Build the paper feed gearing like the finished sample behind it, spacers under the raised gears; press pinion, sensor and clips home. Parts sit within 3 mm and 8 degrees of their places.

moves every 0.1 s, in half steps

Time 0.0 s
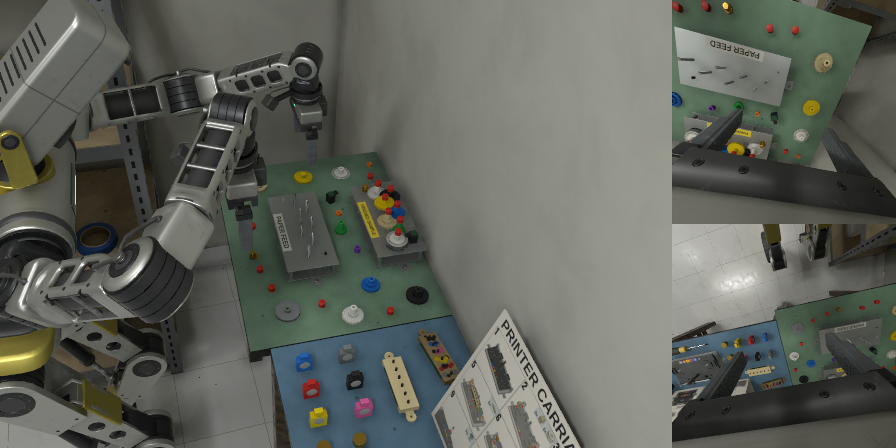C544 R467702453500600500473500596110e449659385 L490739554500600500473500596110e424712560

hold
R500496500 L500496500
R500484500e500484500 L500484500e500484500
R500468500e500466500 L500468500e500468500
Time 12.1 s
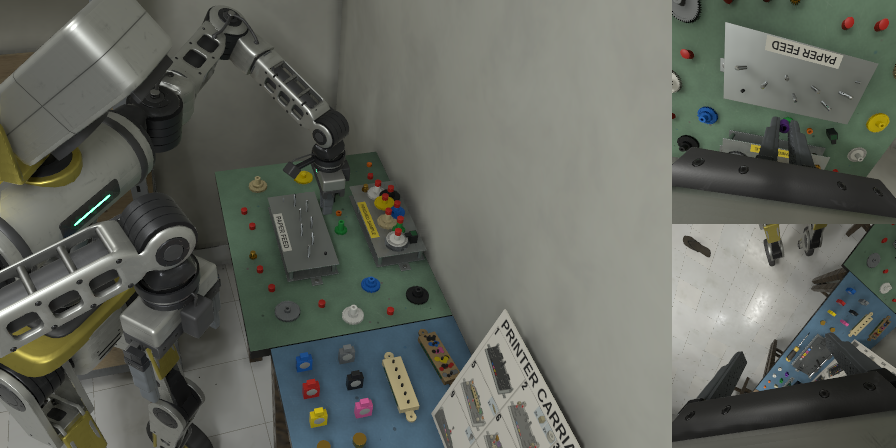C544 R460675367500600500546500589110e401633329 L501758524500600501474499597013e448672557

L414508538
L436512528
L465510515
hold
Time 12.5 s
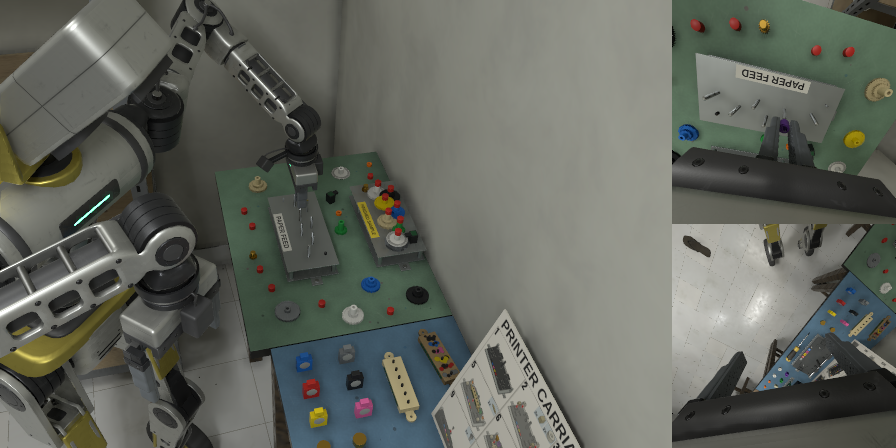C544 R460675367500600500546500589110e401632329 L489760528500600501474499597013e436668559

hold
hold
L502510501
L502522501498498499500
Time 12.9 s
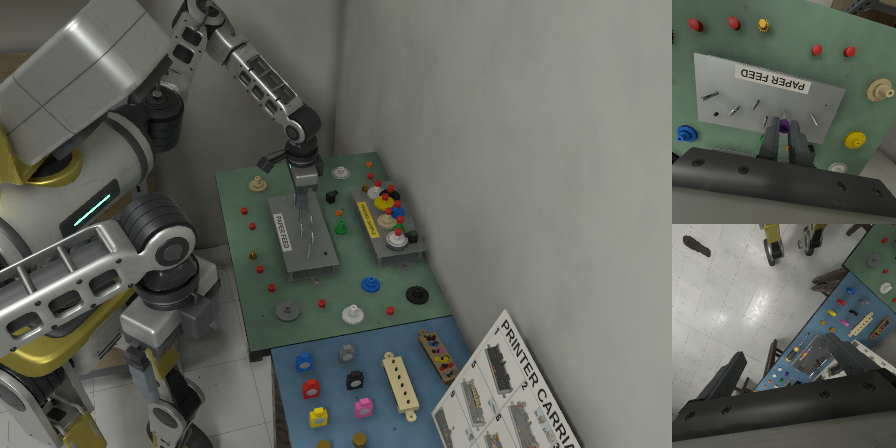C544 R460675367500600500546500589110e401632329 L489761528500600500474499597013e436668559

L500530500e512512499
L500534500500500500500
L500540500
L500544500
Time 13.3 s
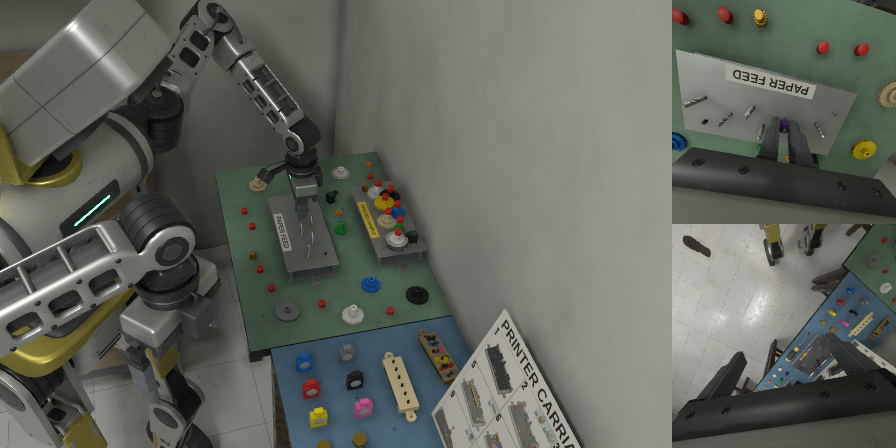C544 R460675367500600500546500589110e401633329 L489769529500600500474500597013e440670559

L500530500
L500514500500500500511
L500504500
hold
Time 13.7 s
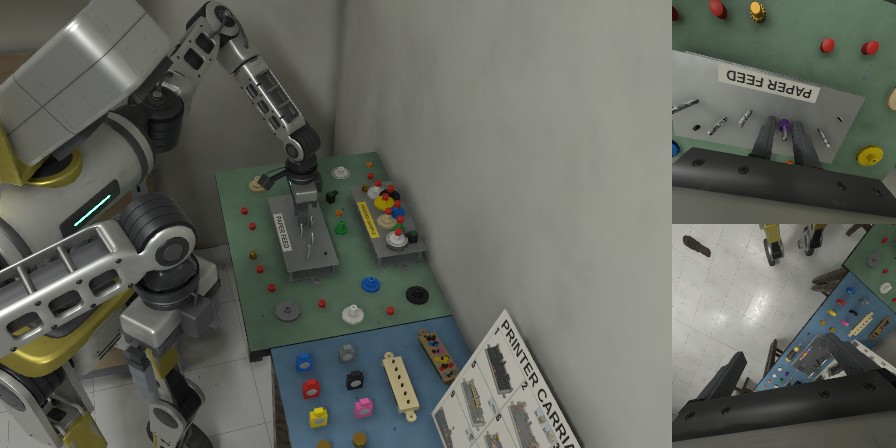C544 R461675367500600500546500589110e401633329 L489772529500600500474500597024e443671558

hold
L500500500
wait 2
L500468500
L502436501
L506416505e448492507
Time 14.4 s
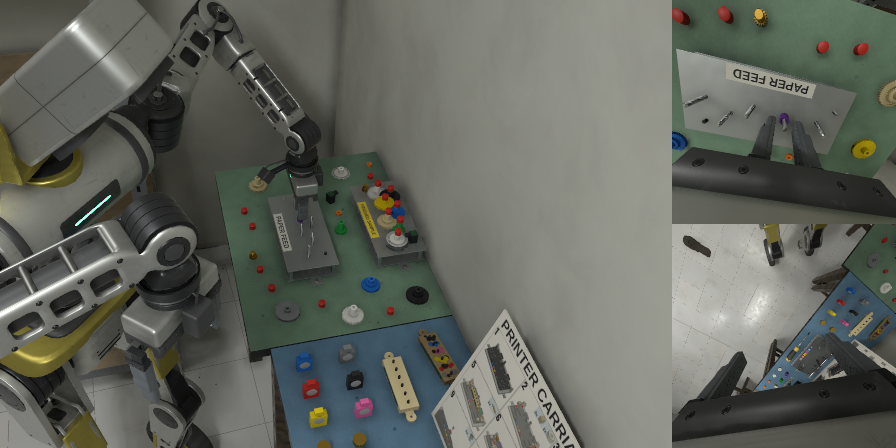C544 R461675367500600500546500589110e401633329 L490766529500600500474500597024e439669559

L517414512
L544440529
L569476545
L580508552
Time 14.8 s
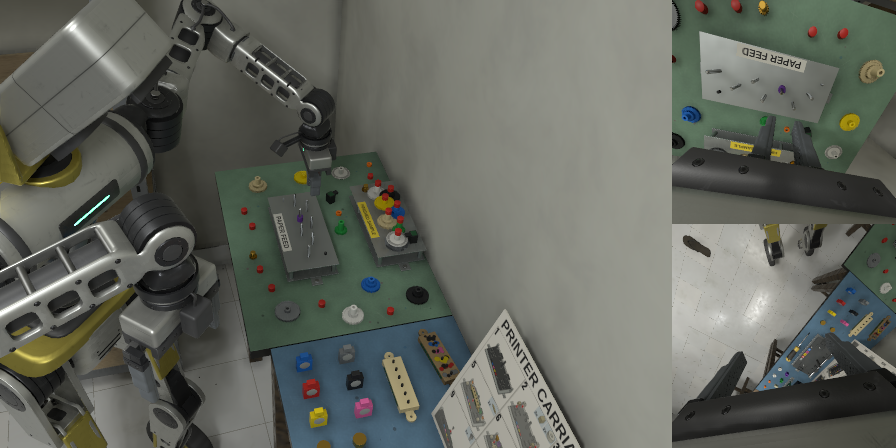C544 R460675367500600500546500589110e401633329 L498753535500600500474500597024e437669559

L576534550
L556562537
L535582525
L518580513
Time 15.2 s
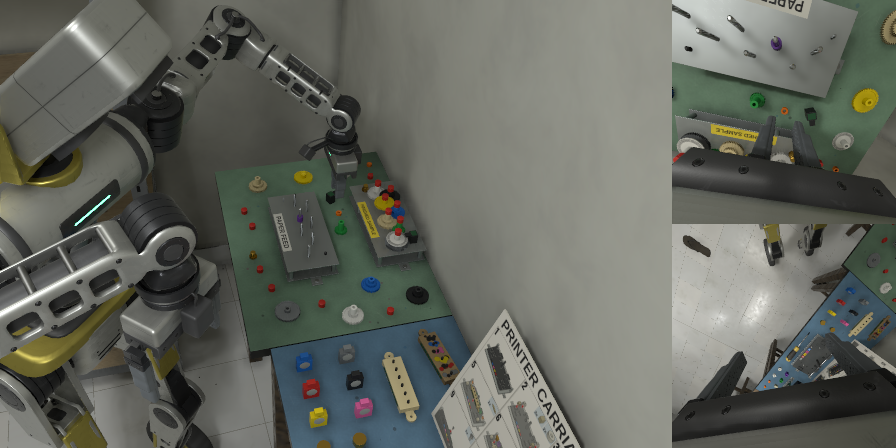C544 R461675367500600500546500589110e401633329 L511765543499600500474500597024e451672556

L508564506
L501536503
hold
hold
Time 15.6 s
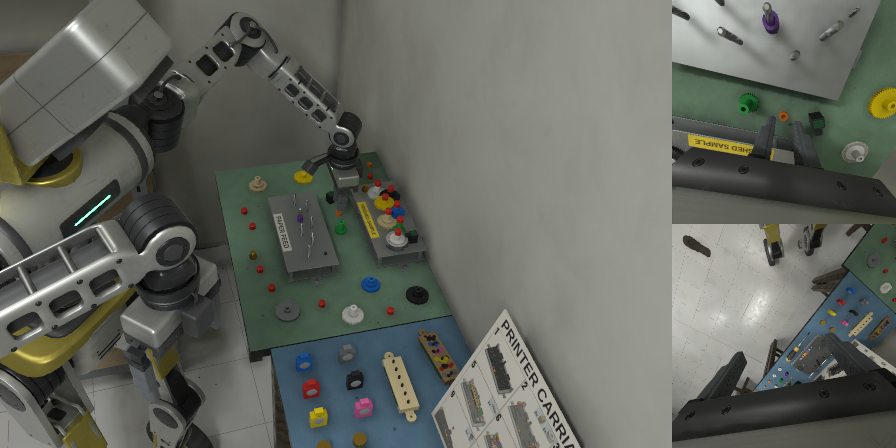C544 R461675367500600500546500589110e401633329 L512774544499600500474500597024e457674554

hold
L500520500
L500538500
L500534500
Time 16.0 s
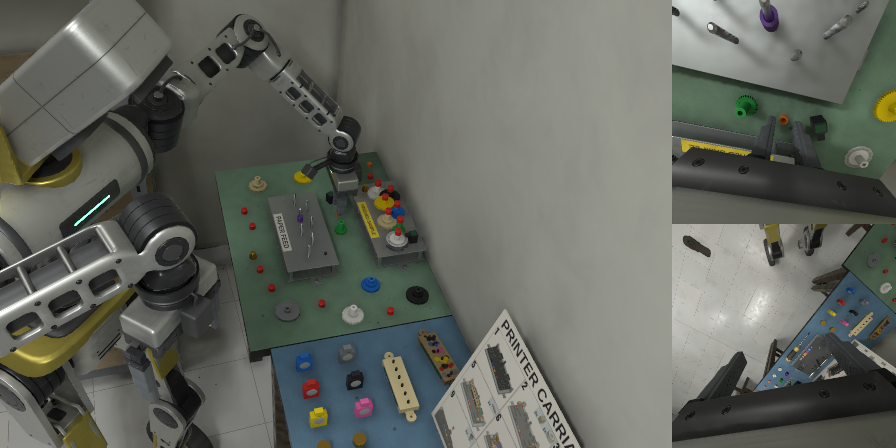C544 R460675367500600500546500589110e401633329 L512778544499600500474500597024e459675553

L500520500
L501512498
L500506500
L500502500
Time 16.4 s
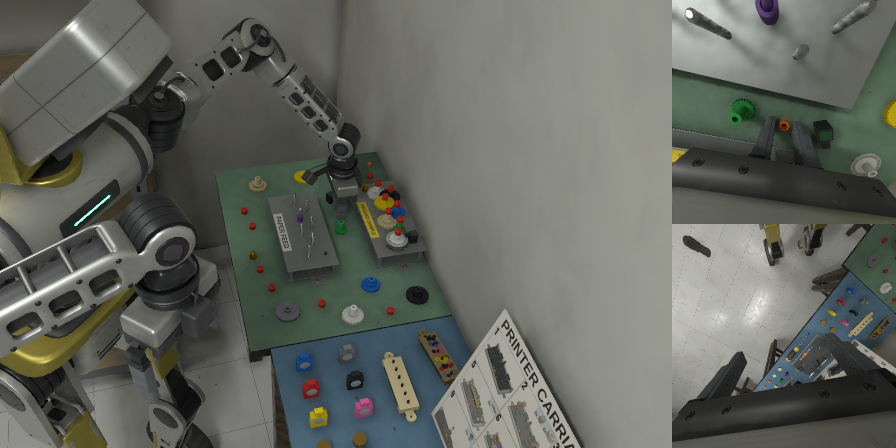C544 R461675367500600500546500589110e401633329 L512781544500600500474500597024e461676552

hold
L500500500500500500485
hold
hold
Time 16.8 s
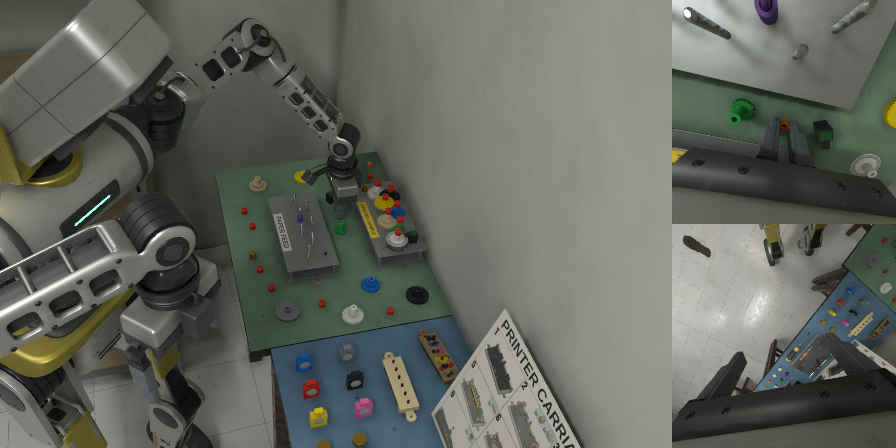C544 R461675367500600500546500589110e401633329 L512781544500600500474500597013e461676552

hold
hold
L500500500500500500495
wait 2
L500472500
L499444497
L493424492e448486522
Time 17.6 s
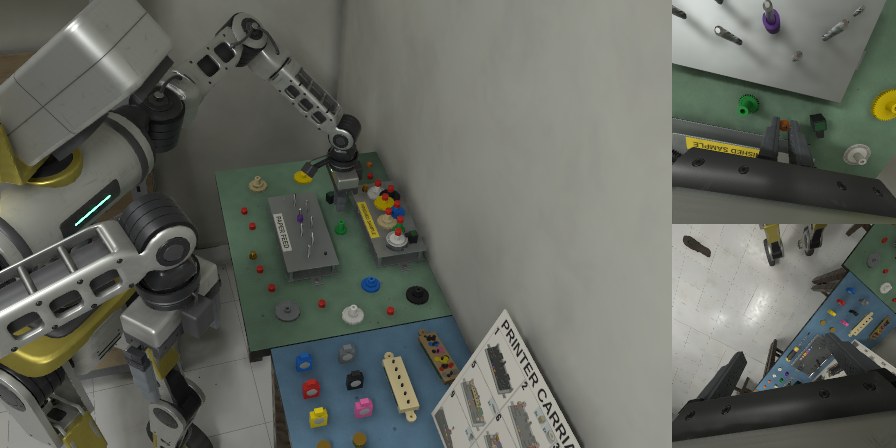C544 R461675367500600500546500589110e401633329 L512773543500600500474500597013e457674554

L486418483500500500500e441490523
L474426466
L460442449
L450470435
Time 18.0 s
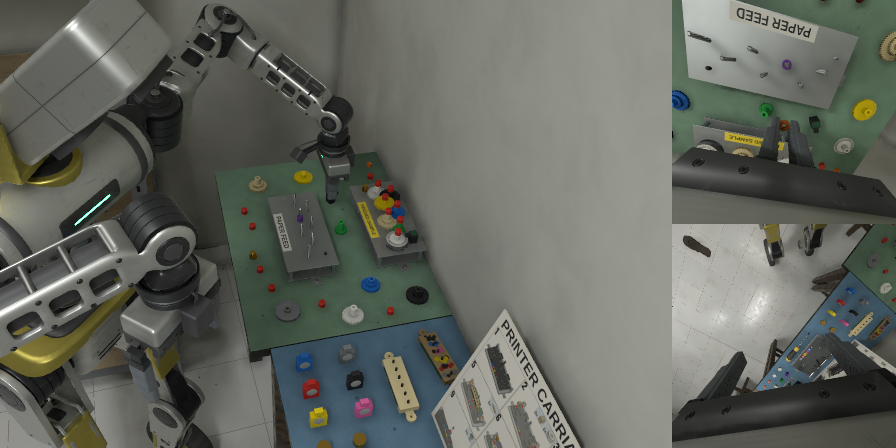C544 R461675367500600500546500589110e401632329 L505759535500600500474500597013e446672558

L448492430
L455506440
L467512456
L482510476
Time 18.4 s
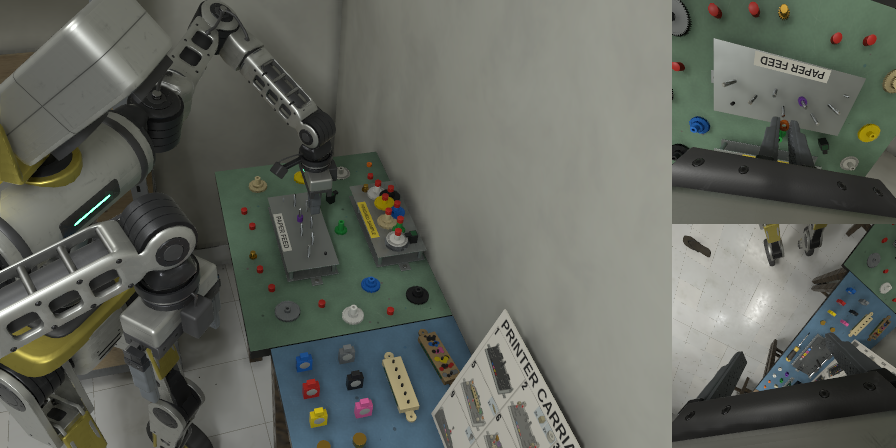C544 R460675367500600500546500589110e401632329 L496760523500600500474500597013e444670558

hold
hold
hold
hold
L500512500
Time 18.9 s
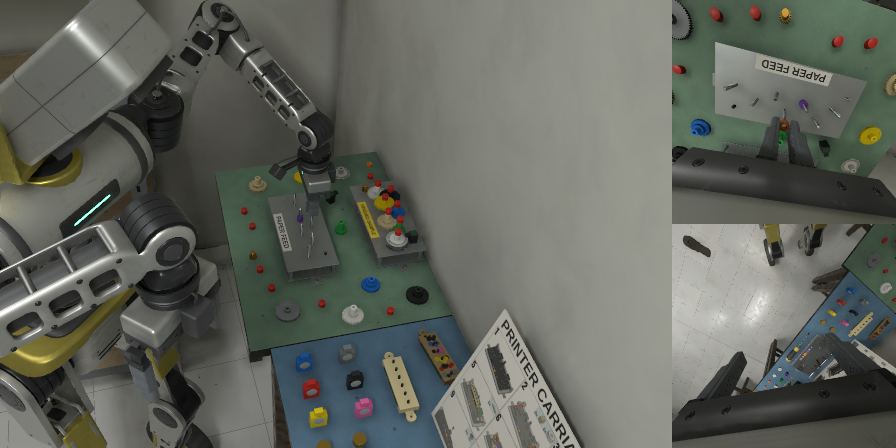C544 R461675367500600500546500589110e401632329 L496760523500600500474500597013e444670558

L499522502
L500530500
L500532500e514510498
L500540500500500500504
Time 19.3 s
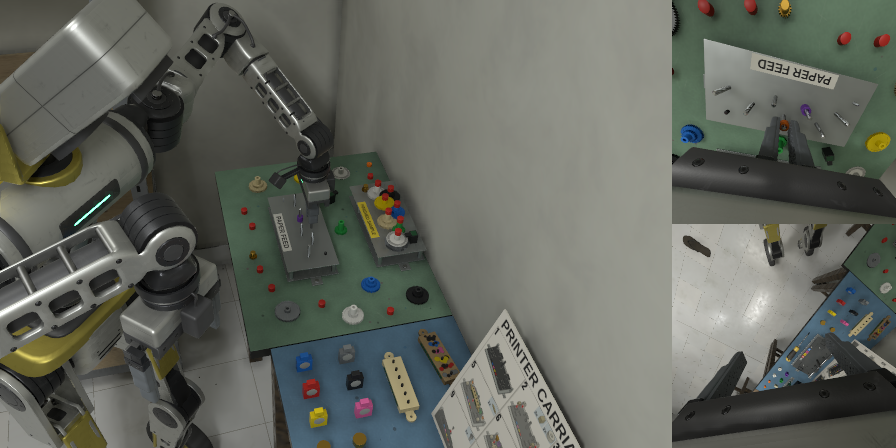C544 R461675367500600500546500589110e401632329 L496767523500600500474500596013e447671558

L500544500
L500532500
L500514500501500498511
L500504500
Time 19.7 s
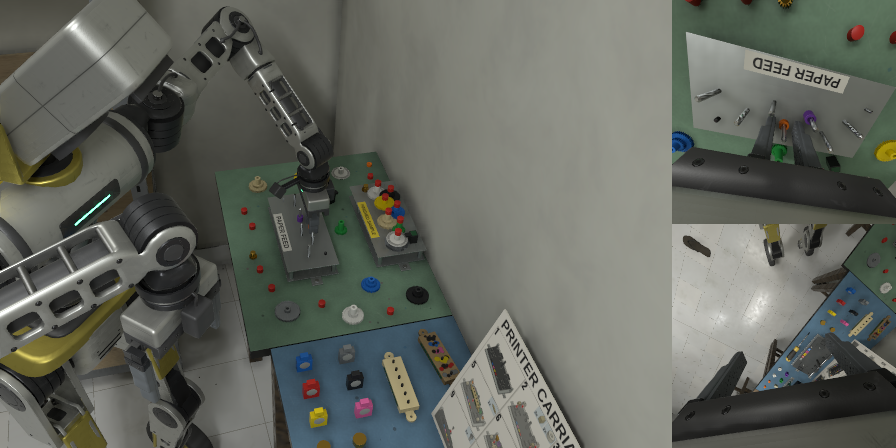C544 R461675367500600500546500589110e401632329 L496773523500600500474500596024e451672556

hold
hold
L500464500
L503428503
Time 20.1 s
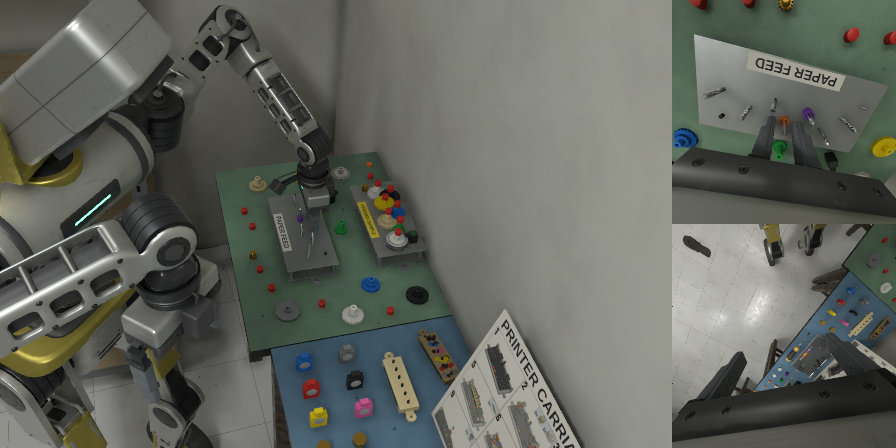C544 R461676367500600500546500589110e401632329 L496768523500600500474500596024e449672557

L510412518500498496500
L520416538501496494500e445496510
L535444567503496493500e459498508
L547476590502494490500e484502501
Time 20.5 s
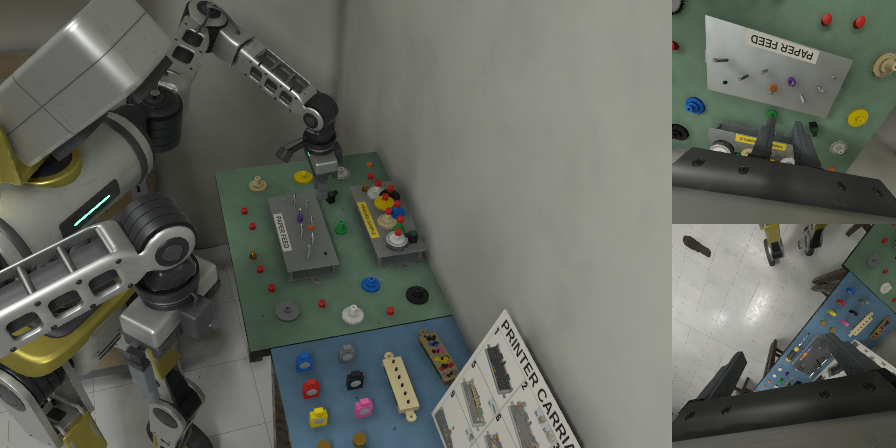C544 R460675367500600500546500589110e401633329 L502753534505600502471500596024e438670559

L553494599502494490500e493502501
L554498602504494491500e504508500
L553498601504494491500
L553500599505494489500
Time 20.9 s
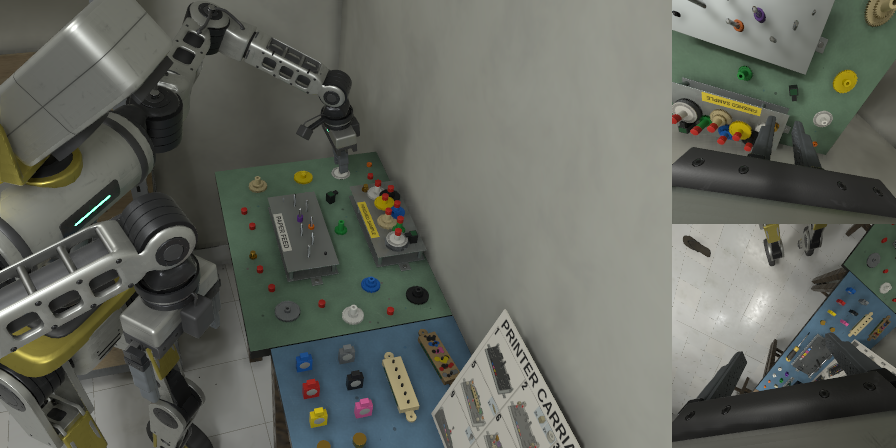C544 R461675367500600500546500589110e401633329 L513753556512599504467500594024e439671559

L553504599505494489500
L553508599505494489500
L552518599505494489500
L550530593502494490500
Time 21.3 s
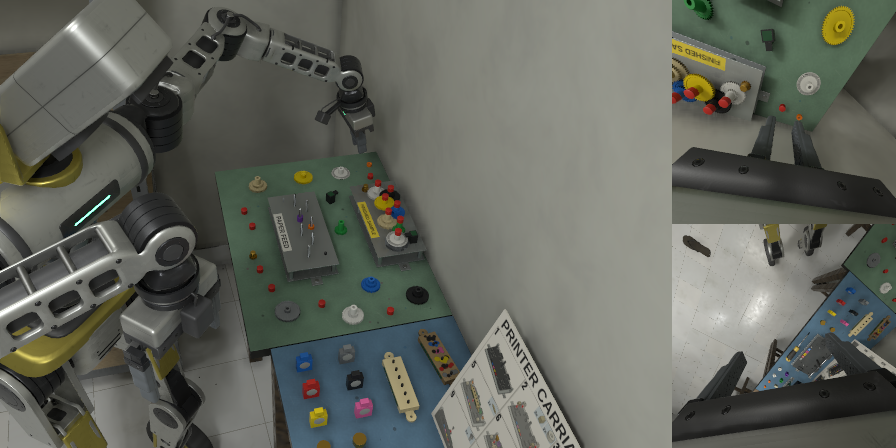C544 R460675367500600500546500589110e401633329 L524756578519598508462500593024e448673557

L541542574504494491500
L530552554503494493500
L522558543503496493500
L518560533505496494500
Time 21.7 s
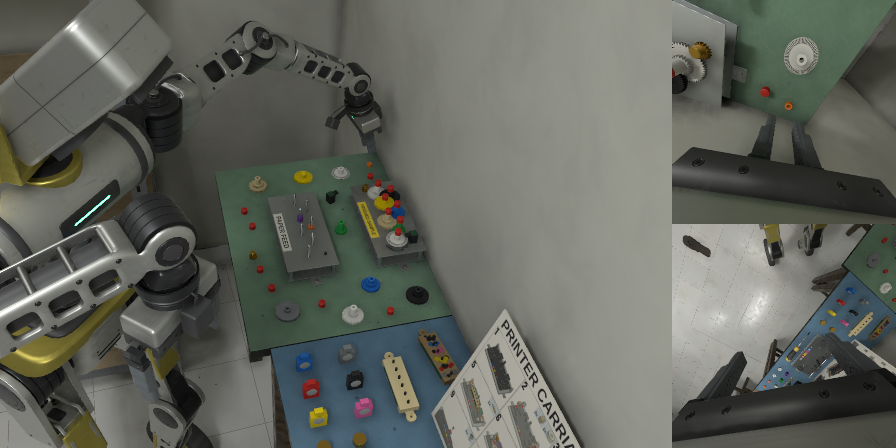C544 R461675367500600500546500589110e401633329 L531767589524596510459501591024e462677552

L511556518505496494500
L506536507
hold
hold
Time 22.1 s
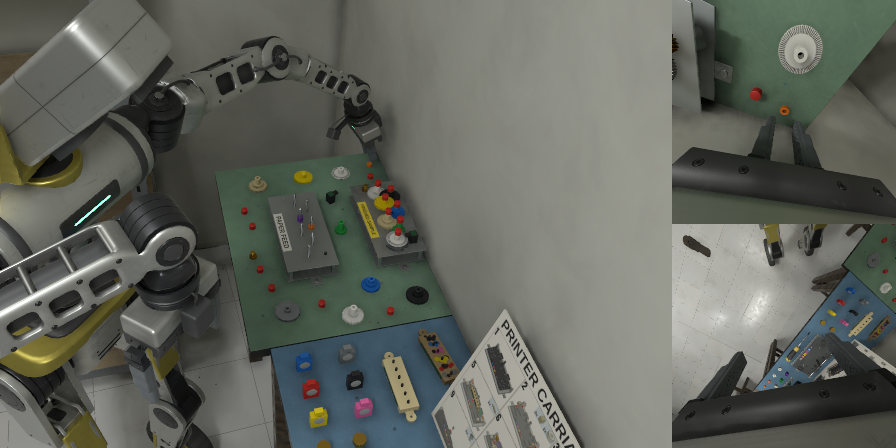C544 R461675367500600500546500589110e401633329 L532773591526596512458500591024e470681547

hold
L500520500
L500538500
L501536498
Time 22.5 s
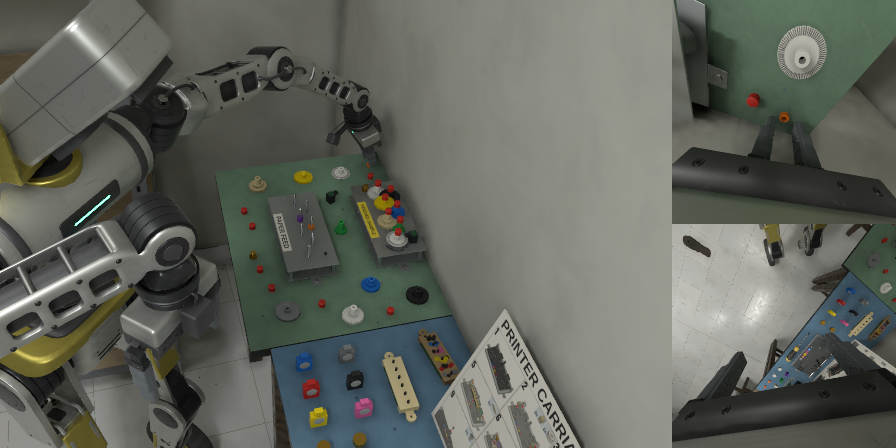C544 R461675367500600500546500589110e401633329 L532778591526596512458500591024e473684545

L500522500
L500510500
L500506500
hold
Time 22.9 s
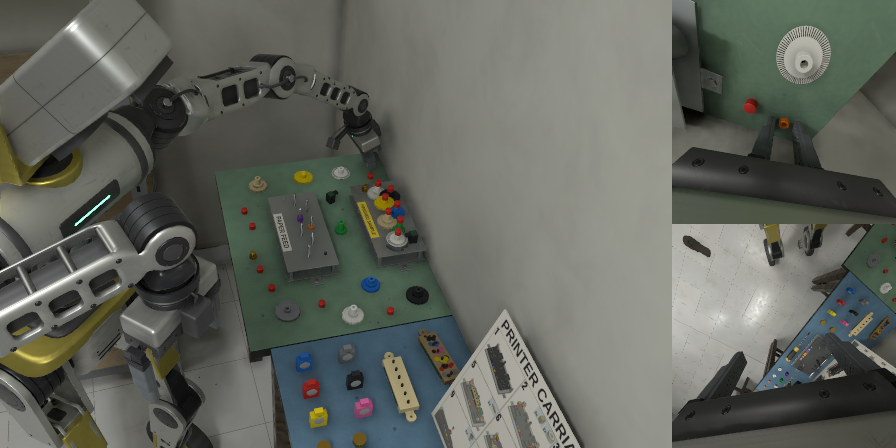C544 R461675367500600500546500589110e401633329 L532781591526596512458500591024e474687543

L500502500
hold
L500500500500500500485
hold
hold
